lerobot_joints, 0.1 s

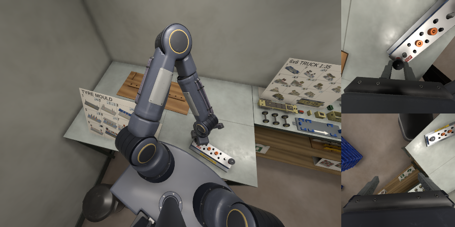R joints -16 -3 -39 97 -21 77 -4, 331 -431 1157, 1 0 -100, 29 96 0, 110. L joints -6 55 27 129 -79 41 -125, 291 42 866, 0 0 -100, -74 -67 0, 30. Torso joints 581. Base. Head 35 61. Camera 25 36 1577, 39 27 -88, 57 -82 0
{"right_j1.pos": -15.7, "right_j2.pos": -2.9, "right_j3.pos": -39.5, "right_j4.pos": 96.9, "right_j5.pos": -20.5, "right_j6.pos": 77.3, "right_j7.pos": -3.7, "right_grip.pos": 100, "left_j1.pos": -5.5, "left_j2.pos": 54.8, "left_j3.pos": 27.2, "left_j4.pos": 128.6, "left_j5.pos": -78.8, "left_j6.pos": 41.0, "left_j7.pos": -125.4, "left_grip.pos": 28, "t1.pos": 581.4, "forward.pos": 0.0, "left.pos": 0.0, "turn_left.pos": 0.0, "pan.pos": 34.6, "tilt.pos": 61.5}

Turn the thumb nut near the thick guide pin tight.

{"right_j1.pos": -15.7, "right_j2.pos": -2.9, "right_j3.pos": -39.5, "right_j4.pos": 96.9, "right_j5.pos": -20.5, "right_j6.pos": 77.3, "right_j7.pos": -3.7, "right_grip.pos": 100, "left_j1.pos": -5.4, "left_j2.pos": 54.9, "left_j3.pos": 27.1, "left_j4.pos": 128.5, "left_j5.pos": -78.8, "left_j6.pos": 41.0, "left_j7.pos": -125.4, "left_grip.pos": 41, "t1.pos": 581.4, "forward.pos": 0.0, "left.pos": -0.1, "turn_left.pos": 0.0, "pan.pos": 34.4, "tilt.pos": 61.4}
